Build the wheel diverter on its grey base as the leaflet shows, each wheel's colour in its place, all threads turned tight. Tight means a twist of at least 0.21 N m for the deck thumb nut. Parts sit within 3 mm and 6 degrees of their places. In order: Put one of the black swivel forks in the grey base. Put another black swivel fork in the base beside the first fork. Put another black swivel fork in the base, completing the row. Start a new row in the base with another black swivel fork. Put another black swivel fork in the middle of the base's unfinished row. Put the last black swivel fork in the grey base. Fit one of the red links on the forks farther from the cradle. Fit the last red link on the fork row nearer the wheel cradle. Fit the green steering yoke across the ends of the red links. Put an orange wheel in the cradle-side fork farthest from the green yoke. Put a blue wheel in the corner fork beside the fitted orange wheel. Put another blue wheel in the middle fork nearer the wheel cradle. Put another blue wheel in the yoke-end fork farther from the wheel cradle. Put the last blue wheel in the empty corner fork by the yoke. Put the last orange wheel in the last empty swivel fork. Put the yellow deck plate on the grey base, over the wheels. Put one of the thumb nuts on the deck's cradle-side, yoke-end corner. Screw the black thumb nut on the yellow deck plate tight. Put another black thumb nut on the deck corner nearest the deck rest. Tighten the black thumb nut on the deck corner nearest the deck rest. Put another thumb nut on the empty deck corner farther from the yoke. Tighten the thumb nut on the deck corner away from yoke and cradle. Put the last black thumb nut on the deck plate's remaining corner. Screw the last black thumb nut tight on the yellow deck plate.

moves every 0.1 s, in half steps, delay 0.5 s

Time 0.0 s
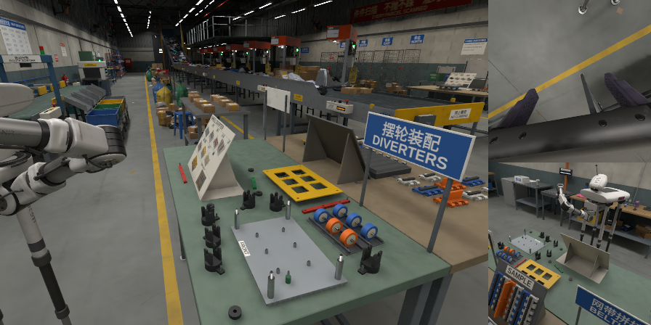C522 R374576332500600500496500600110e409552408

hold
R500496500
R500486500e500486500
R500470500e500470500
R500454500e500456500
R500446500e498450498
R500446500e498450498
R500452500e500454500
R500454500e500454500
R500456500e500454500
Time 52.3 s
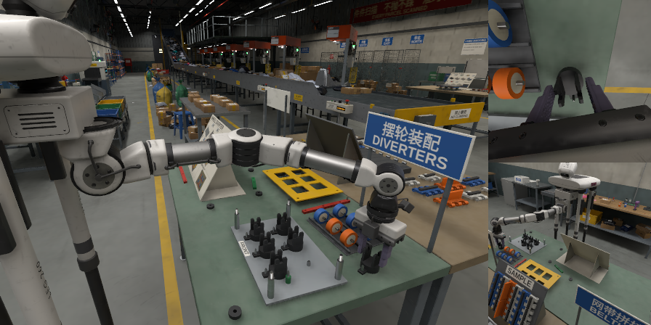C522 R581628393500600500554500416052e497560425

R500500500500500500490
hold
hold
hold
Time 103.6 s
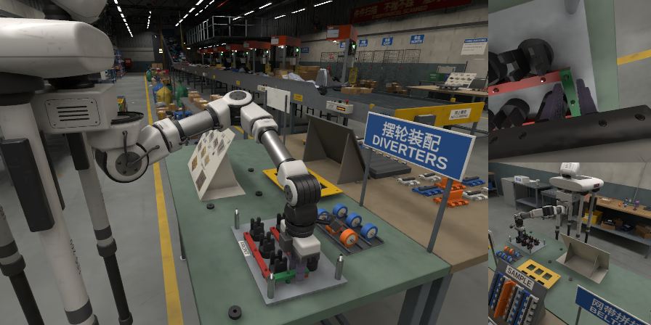C522 R528627380501600499530499405024e492538457

R573466593502578502521
R583492607502588502500
R585500608500590500508
R585502606500592500500
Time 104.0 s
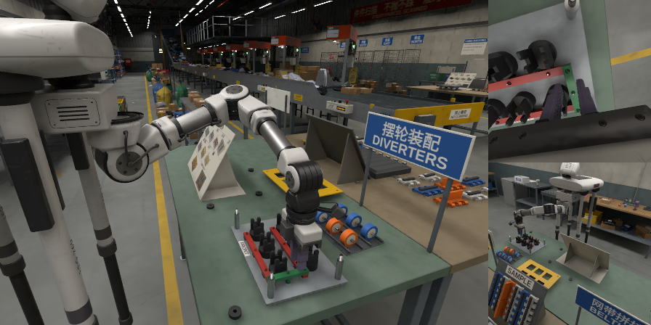C522 R530614382501600499523499403024e487531460

R583502607502592500507
R580504601502588500500
R573510595502580500503
R557528573502562500500
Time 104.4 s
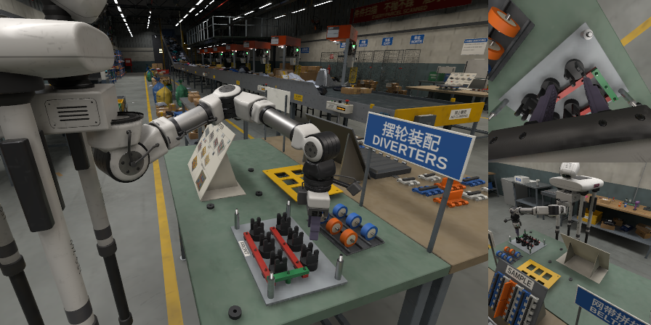C522 R544607401500600500470500404051e484537468

R539544547502542500500
R520546520500522498500
R507536507500510498500
R500520502
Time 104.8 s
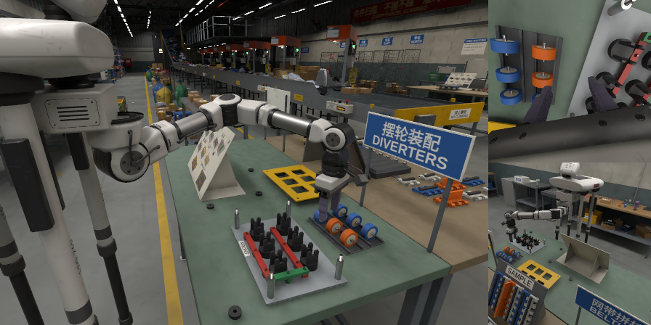C522 R561608422500600500421500439063e484544469

hold
hold
hold
R500518500500498500500
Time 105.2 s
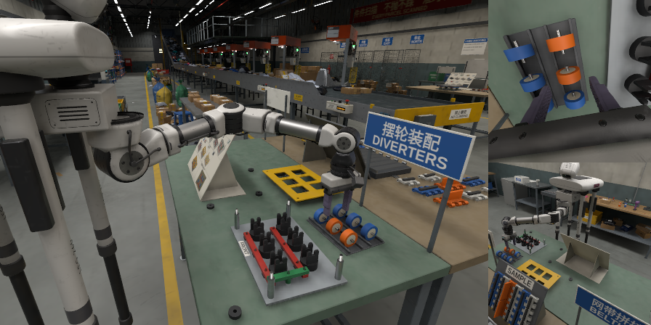C522 R568615430500600499408500462063e486550469

R502538500
R502550500500498502500
R500548500
R500540500
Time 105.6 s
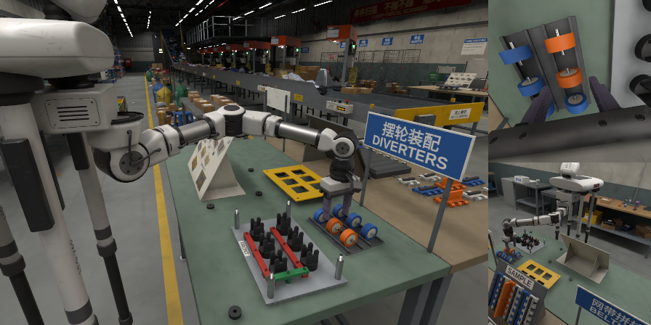C522 R568617431501600500407501463063e486550469

R498530500500500500460
R500516500500500500460
R500506498500500500460
hold
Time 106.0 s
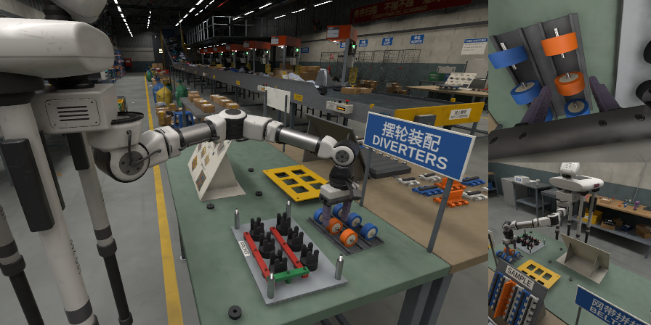C522 R568625431500600500408500461063e487554468

R500500500
R500500500500500500460
R500500500500500500490
R500500500500500500490
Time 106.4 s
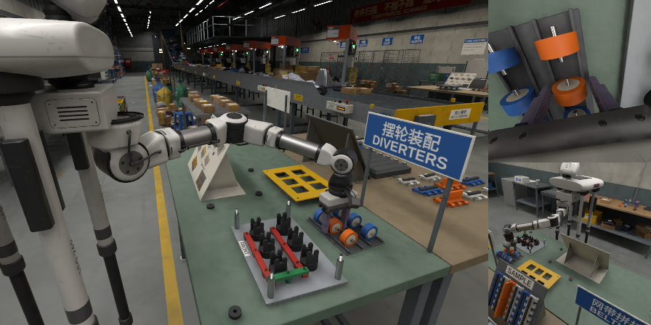C522 R568629431500600500408500461063e487556468

R500500500500500500490
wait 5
R500472500
R500442500
R496406500
R482392502
R450402501500504500500
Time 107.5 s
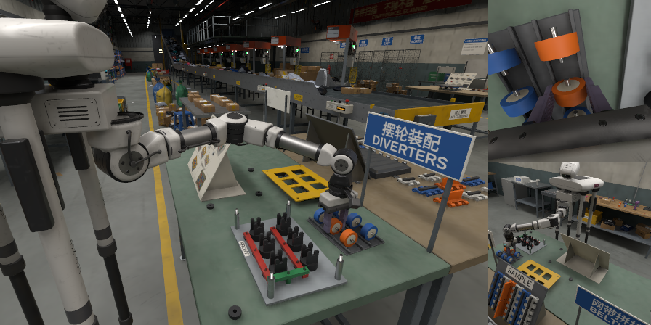C522 R568629431500600500408500461049e487556468

R414430502500506500500
R388464503500508500500
R378488502498506500500
R379500499498508500500
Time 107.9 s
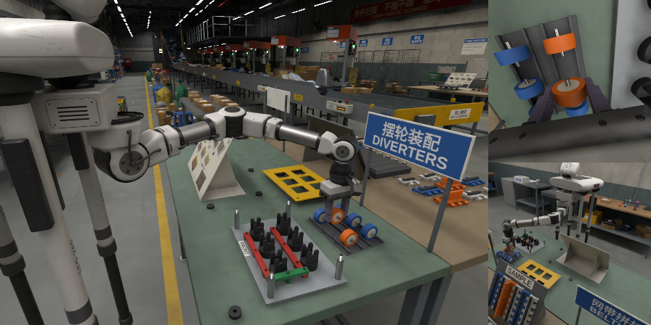C522 R566614430500600500408500461049e485548469

R390504501498508502500
R414518500498506502500
R438532500
R466536499
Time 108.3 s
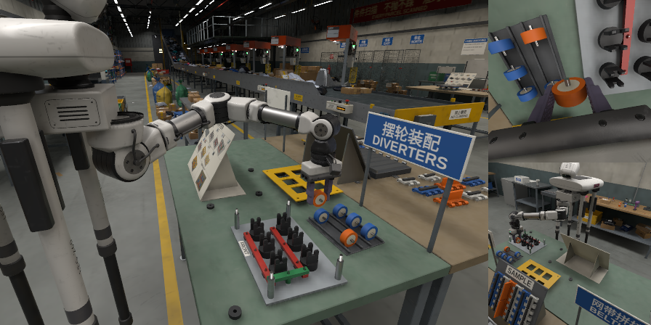C522 R543604431501600500406501466049e471540480

R486530499
R498518498
R500506500500502500500
R500500500
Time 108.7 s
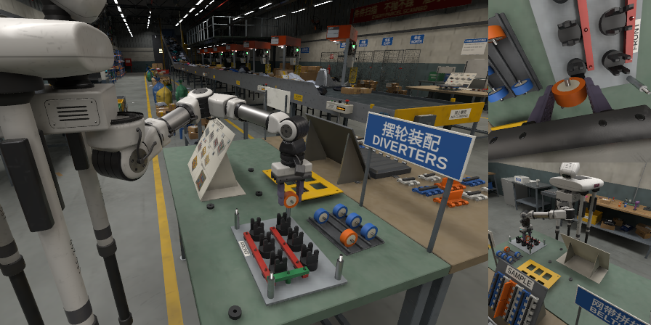C522 R528607431501600500405501470049e458539488

hold
hold
R504514500502498500500
R506526497
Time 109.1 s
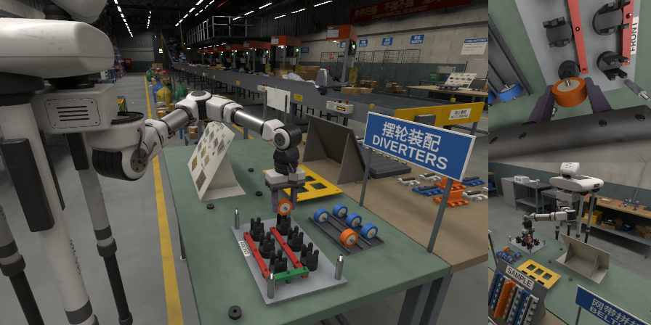C522 R526612431500600500405500470049e458541488

R504538498502498502500
R502538498
R500536498500500500500
R500530498
R498518500
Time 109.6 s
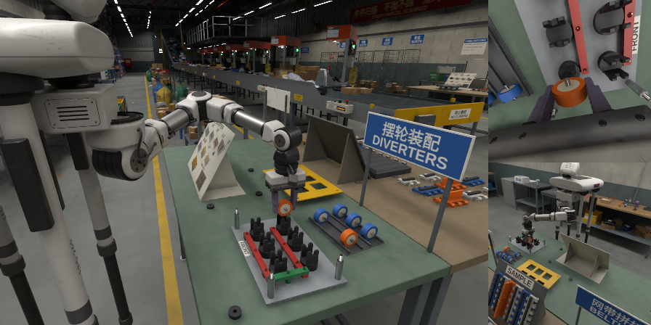C522 R527614431500600501405501469049e459542488

R500506500
hold
hold
R500502500500500500510
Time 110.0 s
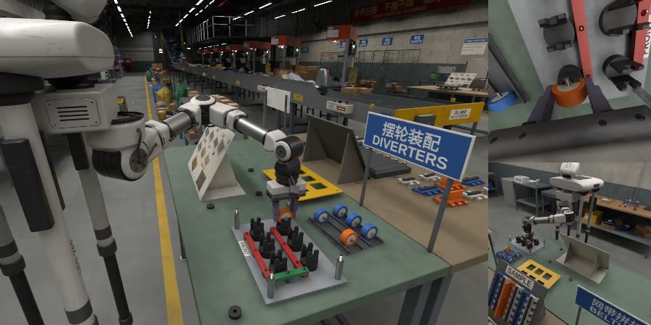C522 R527621431500600501405500469049e460545488

hold
hold
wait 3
R502484500
R504460502e494486501
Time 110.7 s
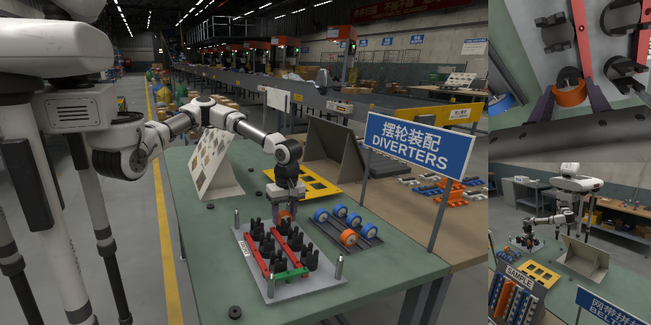C522 R527622431500600501405500469052e460546488

R521436510e501478494
R548426524500496500500
R582438536500494500503
R605466544500492500500
R613494547500492500504
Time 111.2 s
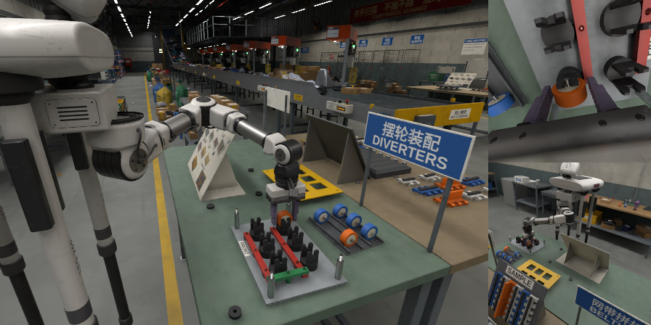C522 R528619431500600501405500469059e460544488

R609510548500494500500
R590524540500494500500
R563542528
R534550517
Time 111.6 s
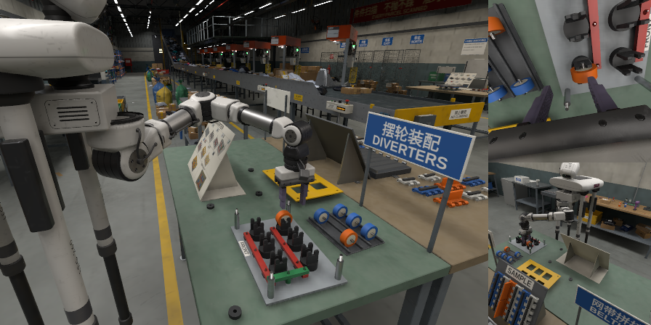C522 R539607436500600501406500467059e465541484

R515544509
R504528502
hold
hold
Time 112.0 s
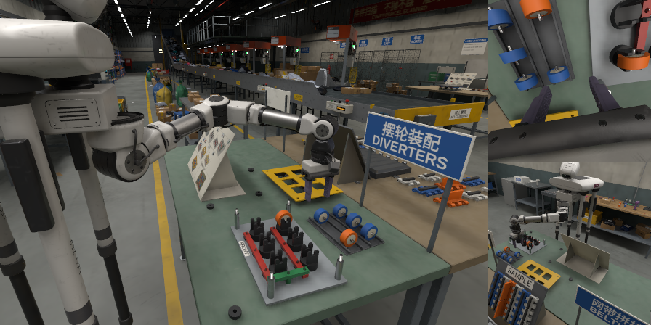C522 R559609444499600499407499462063e476546477

hold
R498518500
R496538502
R496550500
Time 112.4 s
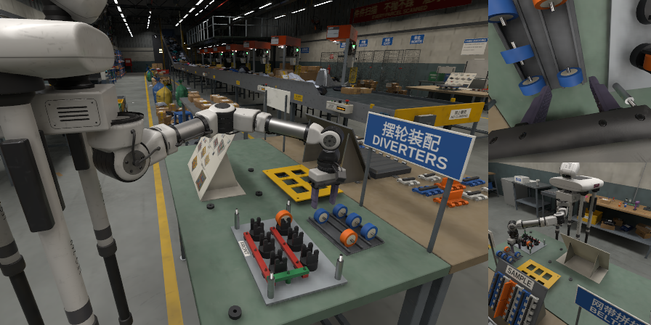C522 R562617446500600500407500462063e478550477

R498548500
R500540500
R500530500500498500460
R500516500500498500460
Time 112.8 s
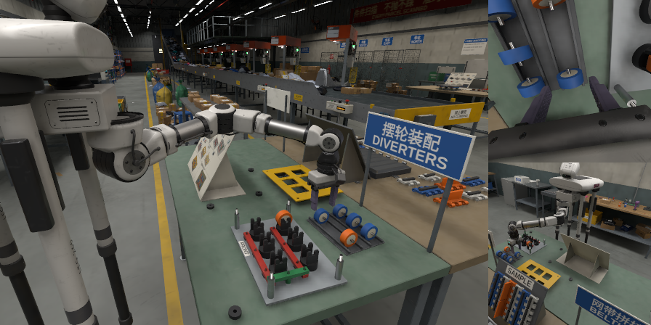C522 R561622446500600500408500462063e478551477

R500506500500500500460
hold
R500500500500500500460
R500500500502500500490
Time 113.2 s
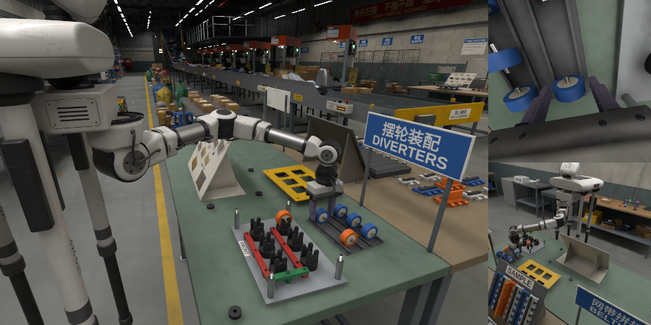C522 R561629446500600500408500462063e478556477

R500500500502500500490
R500500500500500500490
hold
hold
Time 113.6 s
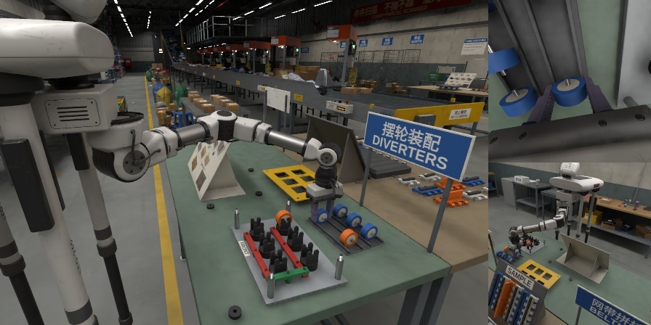C522 R561629446500600500408500461049e478556477

hold
hold
R500470500
R500436500
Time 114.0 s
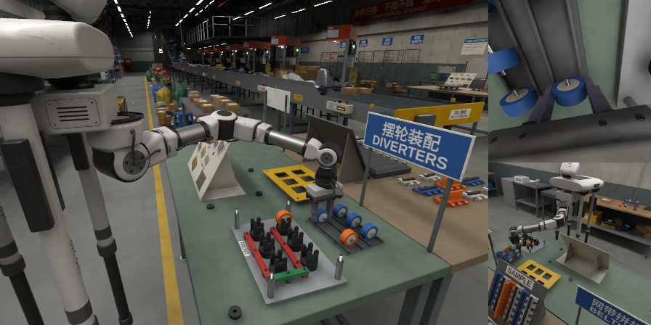C522 R561629446500600500408500461049e478556477

R496398498
R481388494
R448404481500502500500
R412436466500506500500
R387468457498506500500
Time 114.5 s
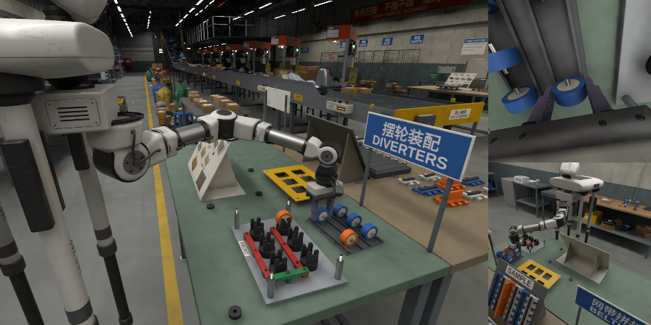C522 R562624446500600500408500461049e478553477

R377486451498506502500
R373498450498506502500
R373500450498506502500
R377500451498506502500
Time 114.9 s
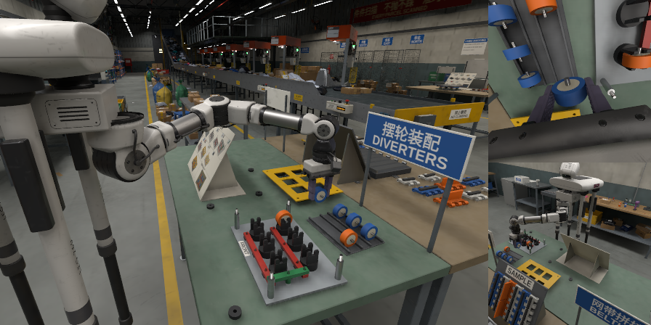C522 R552605442501600501407501463049e470542481

R385502455498506502500
R408516463
R433530472498502500500
R462536484498502500500
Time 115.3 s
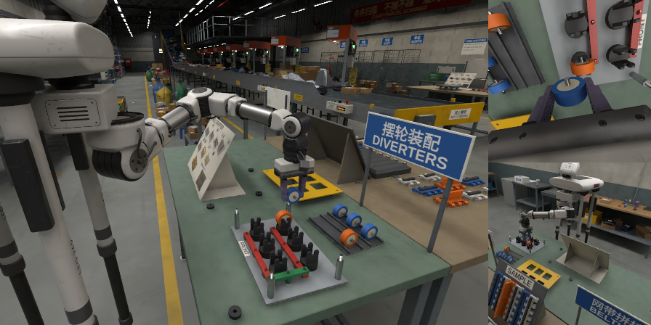C522 R527604433501600501406501467049e456537488

R483532494
R496518498
hold
R500500500
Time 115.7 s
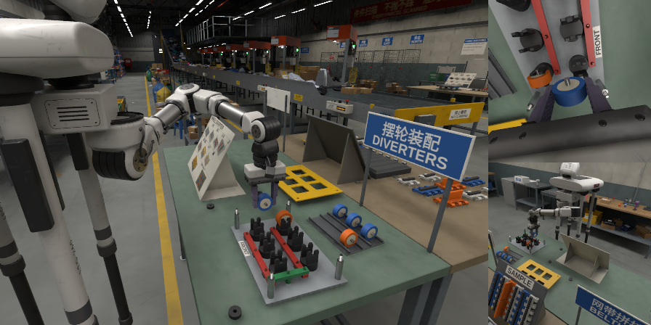C522 R508607425500600500405500470049e447536491

hold
hold
R500510500
R498520500502498502500
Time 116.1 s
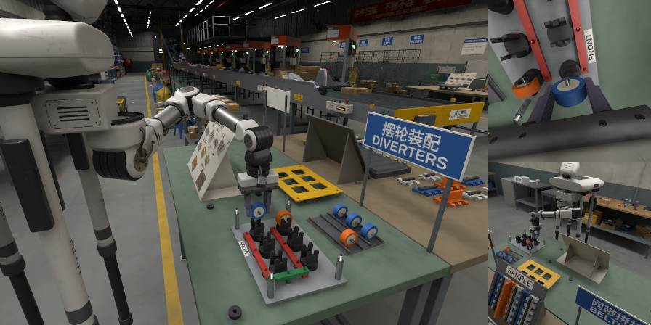C522 R505611424500600500404500470049e447538492

R498528498
R500532500
R500534500
R500532500
R500528498
R500522500
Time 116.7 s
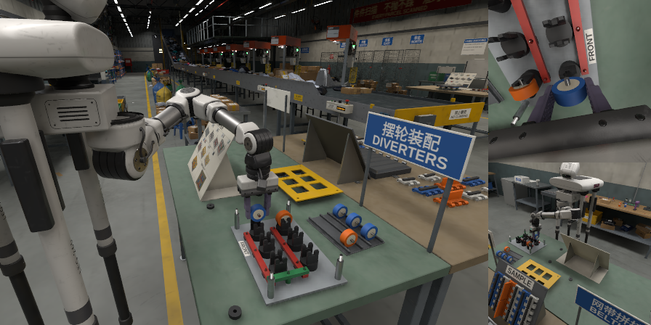C522 R505615424499600501405500470049e449539492

R500512500
R500504500
hold
hold
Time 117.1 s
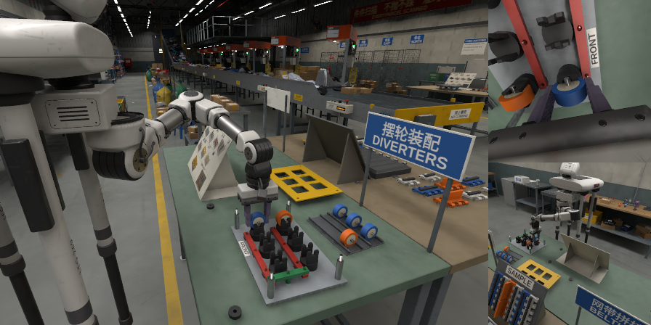C522 R505621424499600501405500470049e450542492

R500502500500500500510
hold
hold
hold
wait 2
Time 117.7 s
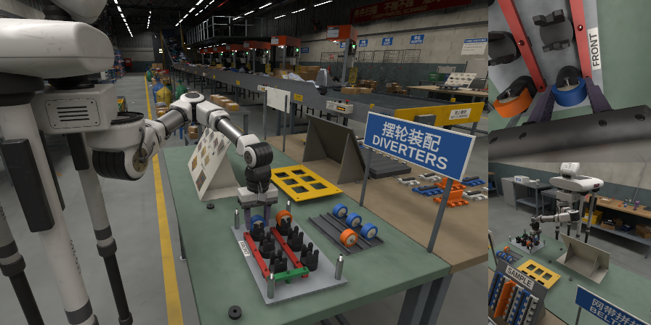C522 R505622424499600501405500469049e450543492

R502486500
R504460502e492486501
R523436510e496480496
R552426523
R586440534500498500500
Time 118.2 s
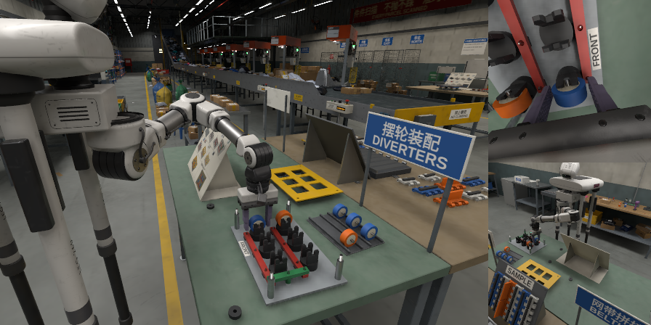C522 R505623424499600501405500469059e450543492

R610468542500496500500
R621492547
R623502549500496500500
R623502549502496500503
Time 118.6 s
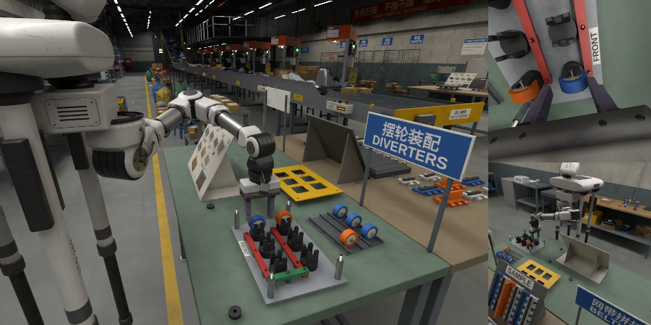C522 R510612426500600501405500469059e450539491

R625502548502496498500
R625502548
R625504550502496498500
R621504547502496498504
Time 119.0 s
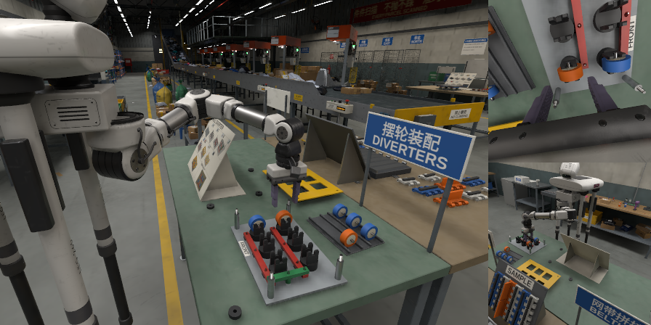C522 R533607435499600500406499467059e460540487

R615508545
R596522539502498498500
R569540528
R540548516
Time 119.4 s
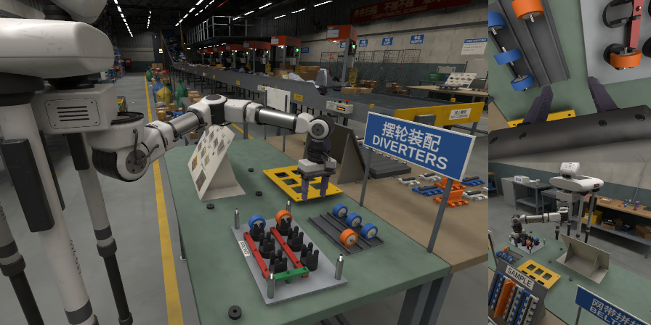C522 R559607445500600500406500465059e475544478

R517542506
R506528503
hold
R500504500
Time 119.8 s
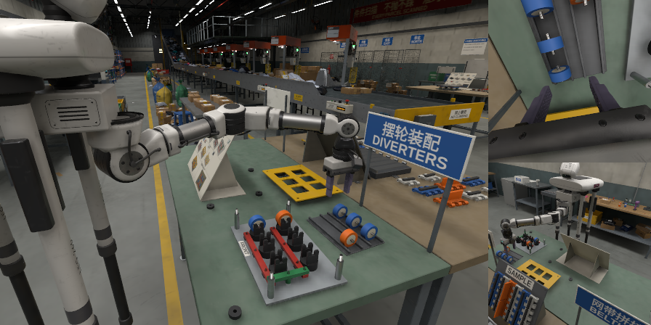C522 R578611452500600499407500463063e489550465

hold
hold
R500520500500498502500
R500538502500496502500
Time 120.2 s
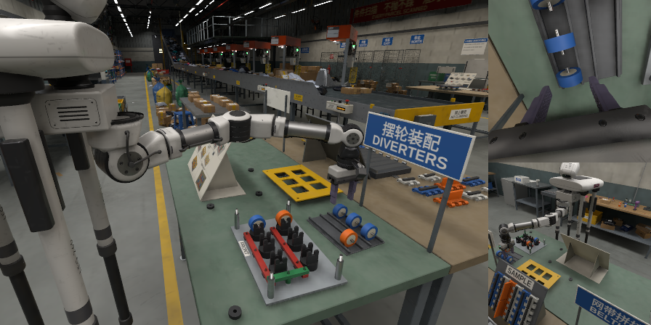C522 R580617453500600500407500463063e490554464

R500552500
R500548500500498500500
R498540500
R500528500500500500460
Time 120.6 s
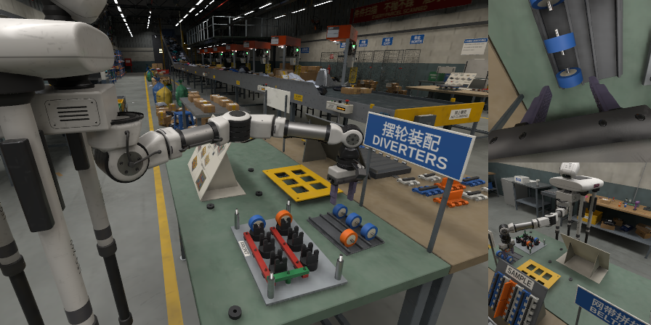C522 R580618453500600500407500463063e491554464

R500516500500500500460
R500508500500500500460
hold
hold
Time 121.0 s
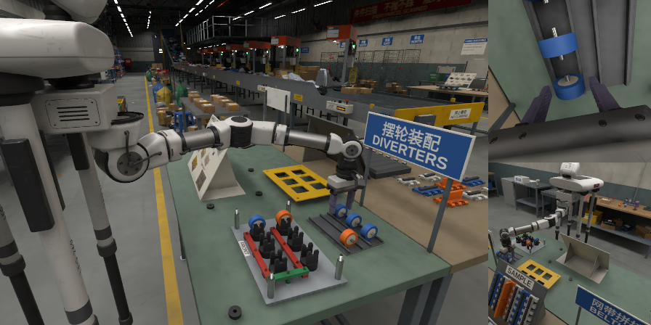C522 R580628453500600500408500461063e491559463

hold
hold
hold
R500500500500500500460
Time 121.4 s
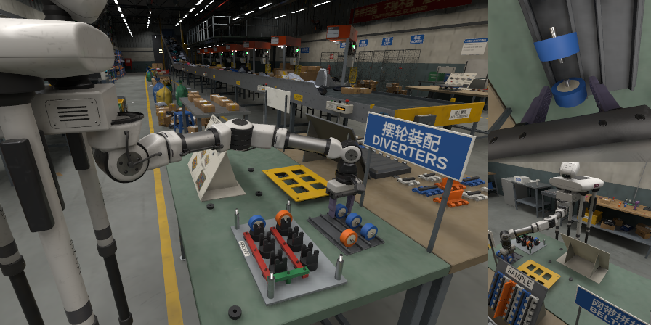C522 R580630453500600500408500461063e491560463

R500500500500500500490
R500500500500500500490
R500500500500500500490
hold
hold
